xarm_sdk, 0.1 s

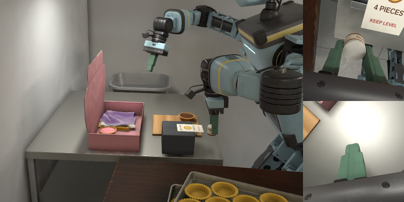R 546 -186 174, 25 34 -91, 82 -57 1, 0. L 312 263 94, -9 0 -100, 0 -100 0, 33. Base. Camera 509 1333 580, 2 -94 -35, -100 -3 3
right.set_servo_cartesian([546.1, -186.1, 173.8, 179.4, -25.0, 55.3])
right.set_gripper_position(0)
left.set_servo_cartesian([311.9, 262.6, 93.7, -179.8, 4.9, -0.2])
left.set_gripper_position(252)
base.move(0.0, 0.0, 0.0)

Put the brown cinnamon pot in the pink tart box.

right.set_servo_cartesian([546.0, -186.1, 173.7, 179.4, -25.0, 55.3])
left.set_servo_cartesian([315.5, 261.7, 107.7, -179.7, 5.0, -0.2])
left.set_gripper_position(240)
base.move(0.1, -0.2, 0.0)
